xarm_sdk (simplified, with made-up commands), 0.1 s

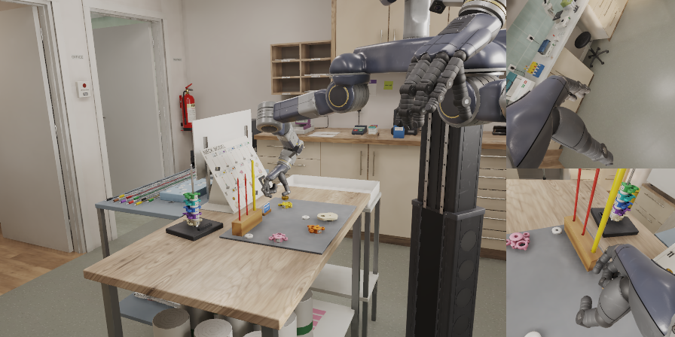R 151 -560 89, 4 40 -91, 99 -10 0, 25, tips 17 19 107, 17 74 108, 6 44 74, -10 40 66, -21 39 60. L 363 378 499, 0 0 -100, -100 0 0, 96, tips 15 12 123, 21 -106 124, 4 -106 125, -13 -107 122, -28 -104 102. Base. Camera 831 805 565, -38 -90 -23, -92 40 -4
right.set_servo_cartesian([150.8, -560.3, 89.1, -179.9, -23.8, 84.0])
right.set_gripper_position(218)
right.move_thumb(16.8, 19.2, 106.9)
right.move_index(16.6, 74.1, 107.8)
right.move_middle(6.1, 43.5, 74.0)
right.move_ring(-10.0, 39.8, 66.3)
right.move_little(-21.4, 39.0, 59.9)
left.set_servo_cartesian([363.5, 378.5, 499.4, 180.0, -0.1, -90.0])
left.set_gripper_position(850)
left.move_thumb(15.1, 12.0, 123.1)
left.move_index(21.1, -105.7, 124.2)
left.move_middle(4.0, -106.2, 125.3)
left.move_ring(-12.5, -106.9, 121.6)
left.move_little(-28.1, -104.4, 102.2)
base.move(0.0, 0.0, 0.0)

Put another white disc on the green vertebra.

right.set_servo_cartesian([103.2, -533.8, 67.8, -179.8, -24.1, 84.7])
right.set_gripper_position(222)
right.move_thumb(16.0, 18.2, 107.0)
right.move_index(16.6, 74.3, 107.9)
right.move_middle(5.8, 43.5, 74.7)
right.move_ring(-10.0, 39.8, 66.4)
right.move_little(-21.3, 39.1, 59.9)
left.set_servo_cartesian([363.2, 378.5, 499.3, 180.1, -0.1, -90.0])
base.move(0.0, -0.1, 0.0)
